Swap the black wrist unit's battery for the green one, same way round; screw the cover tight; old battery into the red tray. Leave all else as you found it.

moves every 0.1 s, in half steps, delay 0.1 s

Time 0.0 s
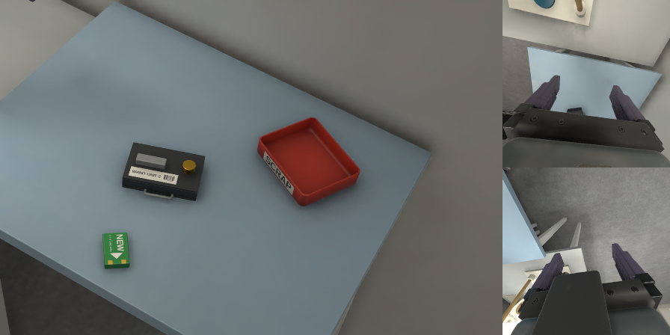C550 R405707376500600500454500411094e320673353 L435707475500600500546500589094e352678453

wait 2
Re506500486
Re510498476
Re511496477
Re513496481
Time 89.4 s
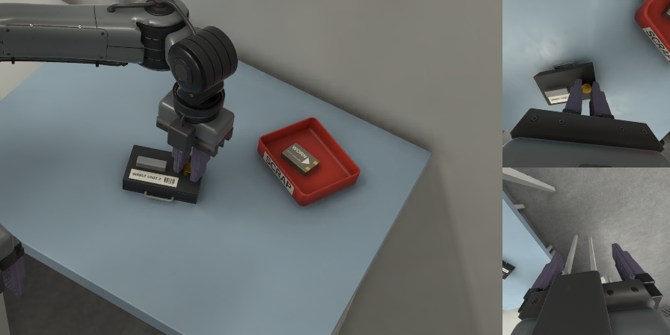C550 R450716361500600500436500423094e365681348 L505742442500600500575500434018e423686442

L499506502501608498500e515498502
L499504502501608498500e503502507
L499504502500610500500e499502509
L499506502500610500500e500500507
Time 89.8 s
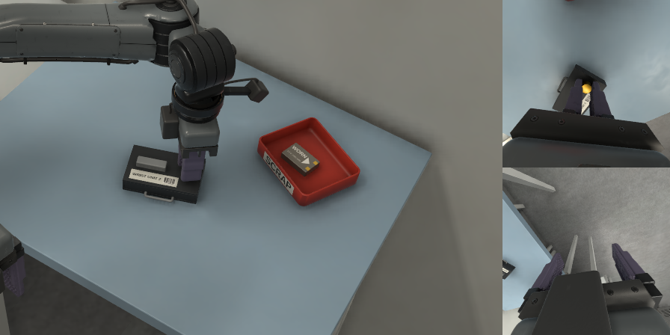C550 R450715361500600500436500423094e365681348 L505742442500600500502500400018e425685442

L500506500500604500512e501502506
L500504500500564500500
L500504500500522500500
hold
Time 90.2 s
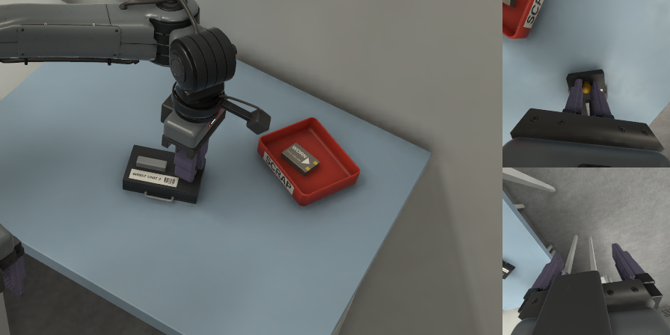C550 R450716361500600500436500423094e365681348 L505742442500600500454500411018e426686441

hold
hold
hold
hold
L500500500500456500500
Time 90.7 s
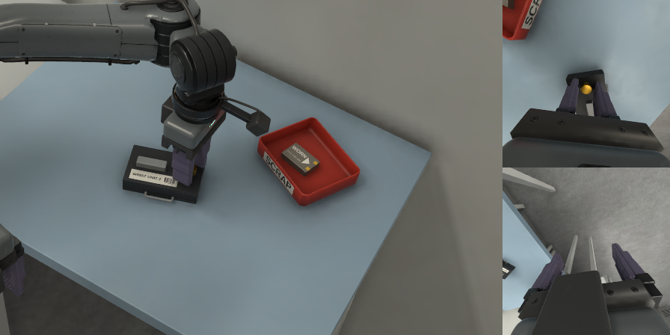C550 R450715361500600500436500423094e365681348 L505742442500600500454500411030e426686442

L500500500500414500500
L497500501500400500500
L500500500500398500500
L500500500500398500500
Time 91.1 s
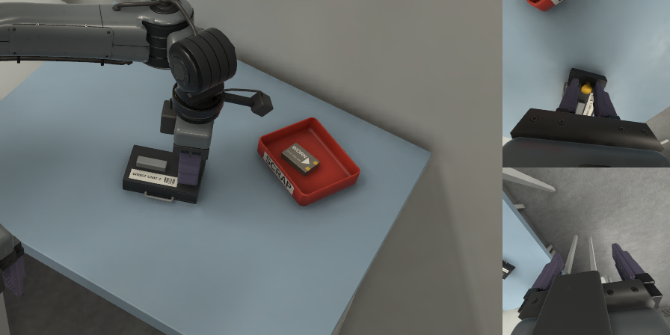C550 R450716361500600500436500423094e365681348 L505742442500600500515500401030e421686444

L501500498501400498500
L500500500501398498500
L500500500500398500500
L500500500500398500500
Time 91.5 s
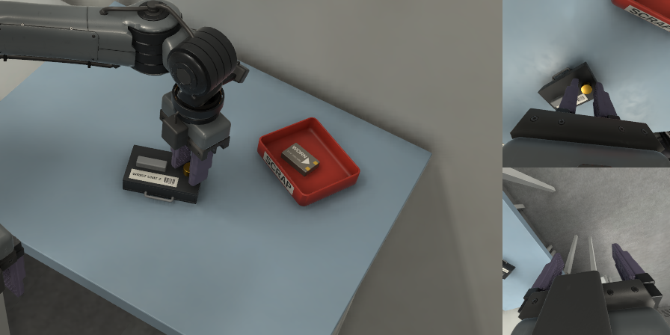C550 R450716361500600500436500423094e365681348 L505742442500600500581500441030e418687446

L500498500500400500500
L500500500500400500500
L500500500500400500500
L500500500500398500500
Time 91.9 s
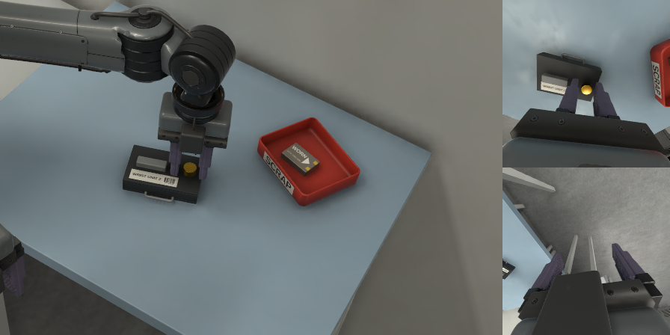C550 R450716361500600500436500423094e365681348 L505742442500600500599500515030e415687448

L500500500502398501500
L500500500502398501500
L500500500500400500500
L500500500500400500500
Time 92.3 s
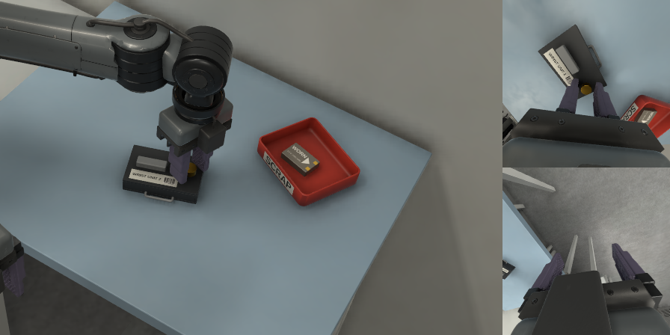C550 R450716361500600500436500423094e365681348 L505742442500600500559500581030e415687450

L500498500500400500500
L500498500500398500500
L500500500500398500500
L500502500500400500500
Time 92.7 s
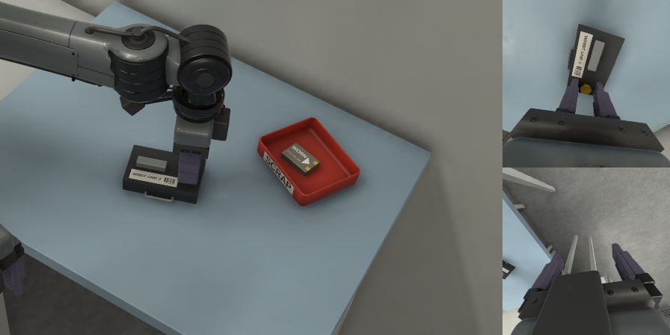C550 R450716361500600500436500423094e365681348 L505742442500600500485500599030e417687452

L500500500502400501500
L500498500502398501500
L501498498500398500500e524496511
L501500498500400500500
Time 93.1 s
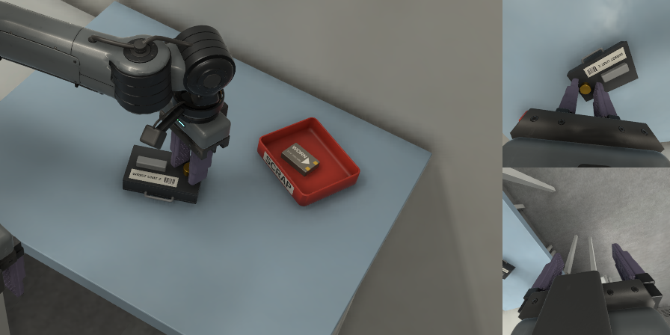C550 R450716361500600500436500423094e365681348 L505742442500600500419500559030e421687454

L500500500500400500500
L499500502500398500500
L500500500500398500500
L503500499500400500500e514496504
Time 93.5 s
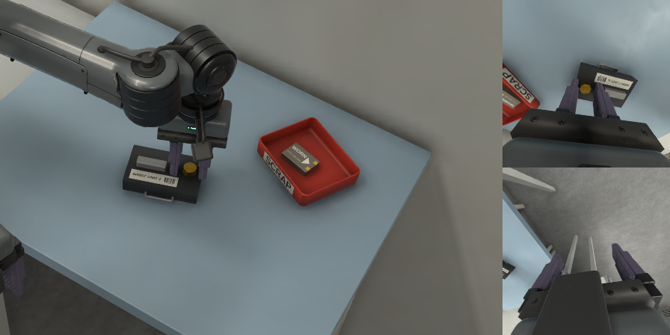C550 R450716361500600500436500423094e365681348 L505742442500600500401500485030e426686455

L500500500502400501500e502500504
L497500501502398501500e500500504
L499500502500404500500e500500500
L500500500498442499500
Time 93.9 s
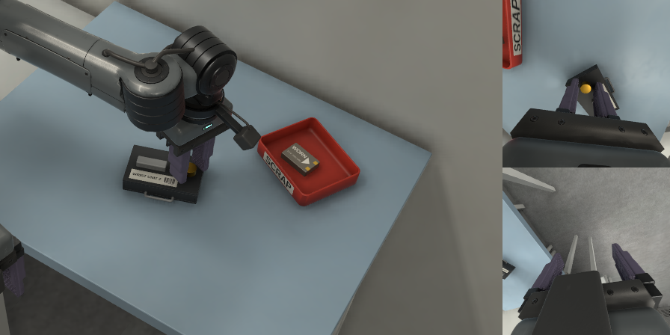C550 R450716361500600500436500423094e365681348 L505742442500600501440500420030e426686456

hold
L500500500500498500500
L500500500502500501470
hold
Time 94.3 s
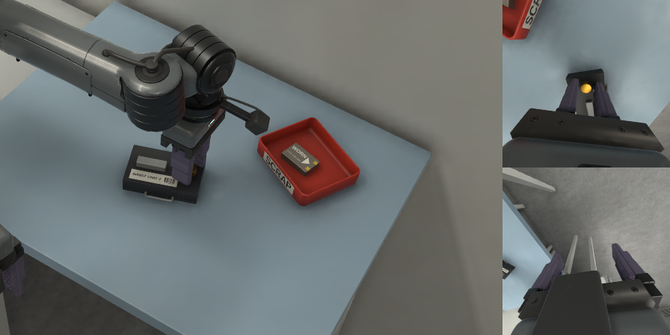C550 R450716361500600500436500423094e365681348 L505742442500600500454500411030e427686456

hold
hold
hold
hold
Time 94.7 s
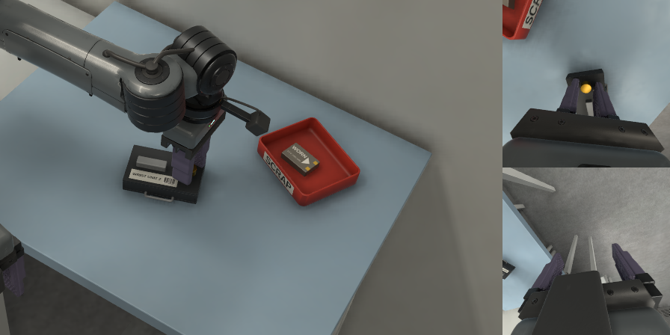C550 R450716361500600500436500423094e365681348 L505742442500600501454500411019e427685456

L500500500500502500500
L500502500500516500500
L500504500500536500500
L500504500500566500500
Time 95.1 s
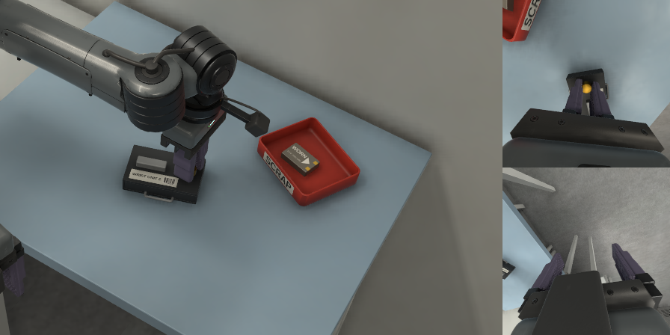C550 R450716361500600500436500423094e365681348 L505742442500600501446500416018e426686456

L500504500500592500500
L500504500500602500500
L500504500500604500500
L498504499499604502500
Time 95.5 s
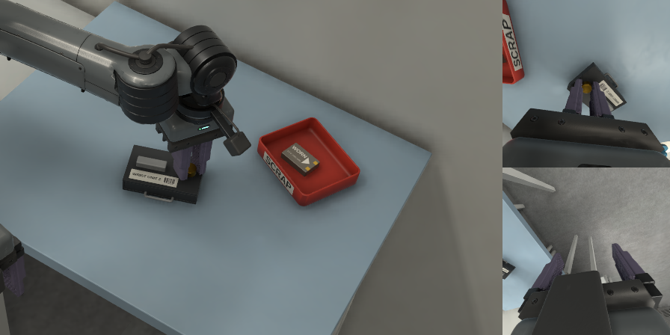C550 R450716361500600500436500423094e365681348 L505742442500600501405500469018e421686454

L498504499499604502500
L498504499500606500500
L498504499500606500500
L498504499499604502500
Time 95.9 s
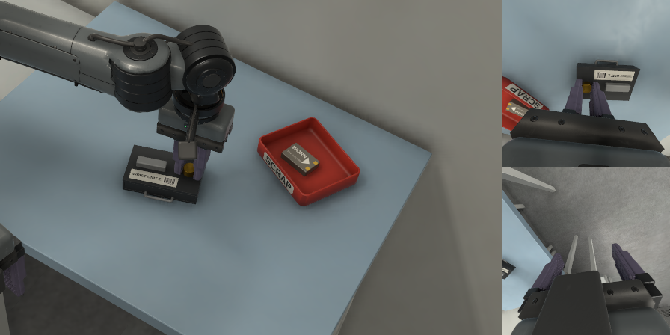C550 R450716361500600500436500423094e365681348 L506742442500600500411500546018e417687452

L497504498499604502500
L496504500500604500500
L496504500500604500500
L496504500500604500500
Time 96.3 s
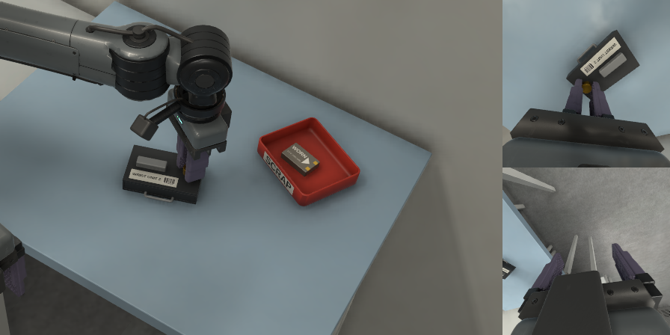C550 R450715361500600500436500423094e365681348 L506742442500600500470500595018e415687450

L497504501502606501500
L496504502502606501500
L496504502502604501500
L496504502502604501500
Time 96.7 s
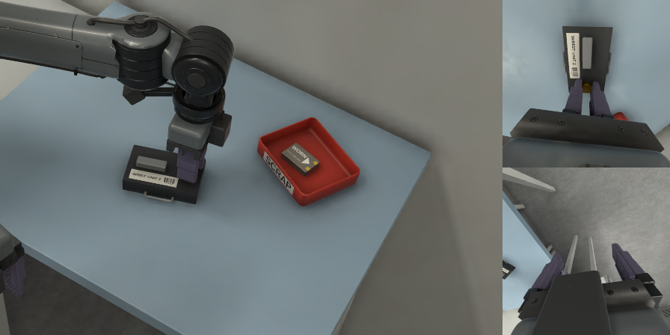C550 R450715361500600500436500423094e365681348 L506742442500600500548500588018e415687448

L496504502502604501500
L496506502502606501500
L498506503502604501500
L498506503500604500500
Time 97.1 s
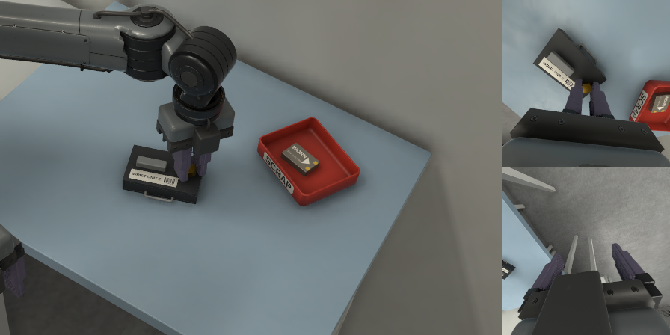C550 R450715361500600500436500423094e365681348 L506742441500600500596500527018e418687446

L498506503500604500500
L498508503502604501500
L500508504502604501500
L500508504500604500500
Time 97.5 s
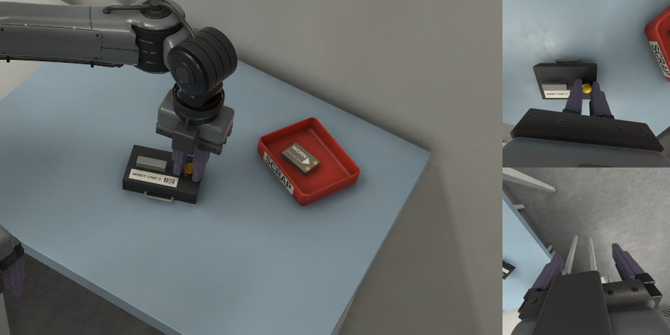C550 R450716361500600500436500423094e365681348 L505742441500600500587500451018e421686444

L500508504500606500500
L501508503500606500500
L501508503500602500500e511500509
L501508503500590500500e498502515
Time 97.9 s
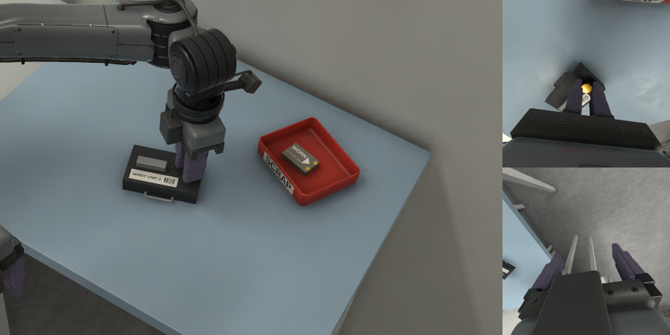C550 R450716361500600500436500423094e365681348 L505742442499600500526500403018e425685441

L501508503501582498500e496502517
L499508502501576498500e500502514
L499508502500574500500e505500508
L497508501500576500500e506500506
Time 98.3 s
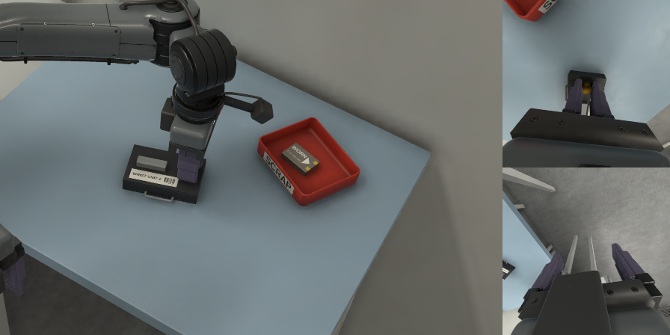C550 R450716361500600500436500423094e365681348 L506742442500600500467500406019e426686442

L497506501500570500511e506500506
L497506501502544501500
hold
hold
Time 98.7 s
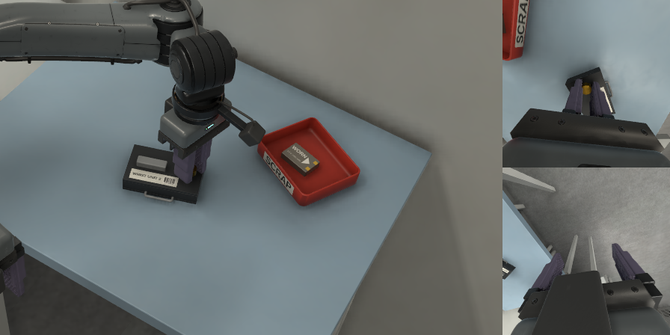C550 R450715361500600500436500423094e365681348 L506743442500600500433500426018e427685443

hold
hold
hold
hold
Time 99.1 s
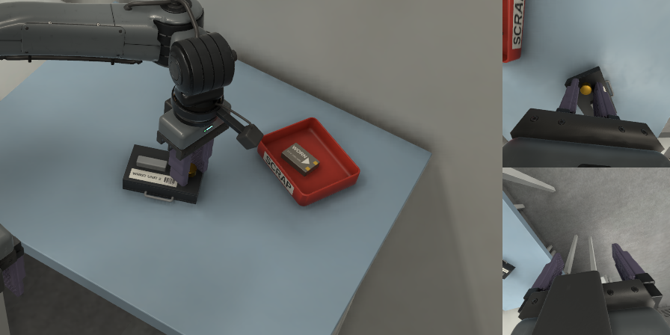C550 R450715361500600500436500423094e365681348 L505743442500600501432500427030e427685443

hold
L500486500
L501470498500498500540e497496456
L500450486500480500540e493492436
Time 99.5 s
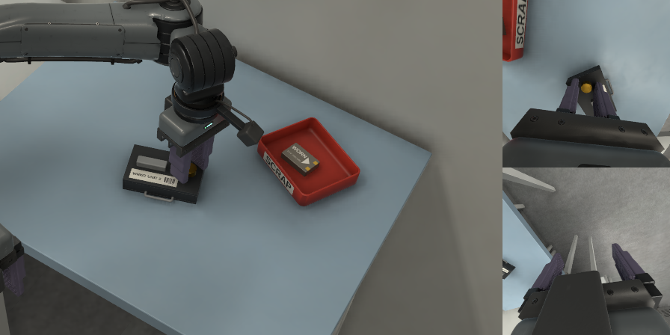C550 R450716361500600500436500423094e365681348 L506740442500600500432500426030e427685438

L497438475500458500540e491488433
L496442462500434500540e486490451
L497454453500416500540
L496462450500408500540
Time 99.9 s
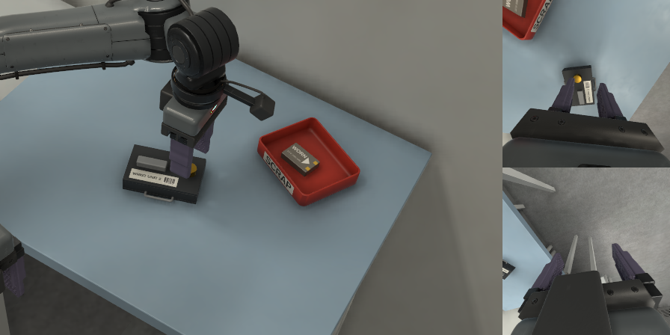C550 R450715361500600500436500423094e365681348 L505728434500600500474500404058e423683427

L494466449500410500536e480504506
L496470455500420500500e483506513
L496476465500434500500
L499482476500454500500
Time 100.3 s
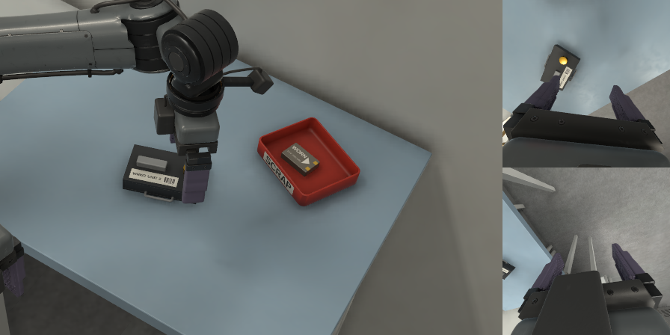C550 R450716361500600500436500423094e365681348 L504721424500600500534500406094e420684428

L499490483500474500500
L500496493500488500500
hold
L500500500
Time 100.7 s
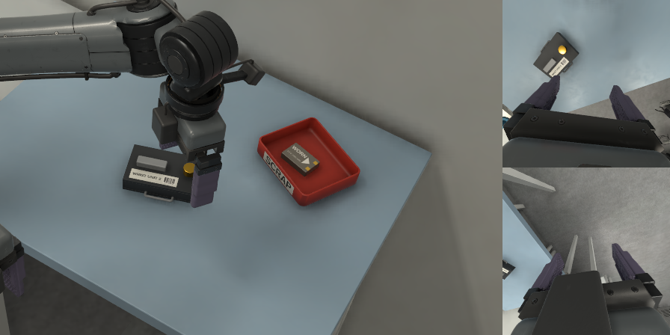C550 R450716361500600500436500423094e365681348 L504720422500600501546500411094e420684429

hold
hold
hold
hold
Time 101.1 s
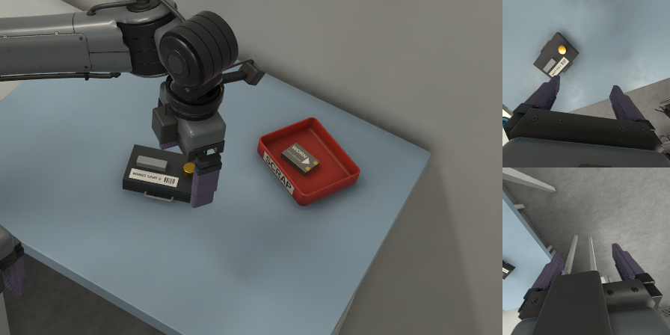C550 R450716361500600500436500423094e365681348 L504720422500600500546500411094e420684429

hold
hold
hold
hold
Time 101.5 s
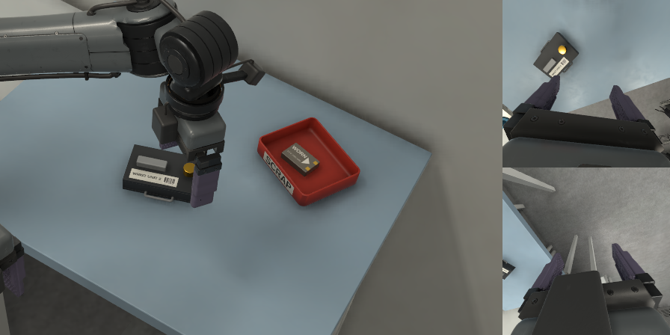C550 R450716361500600500436500423094e365681348 L504720422500600500546500411094e420684429

done
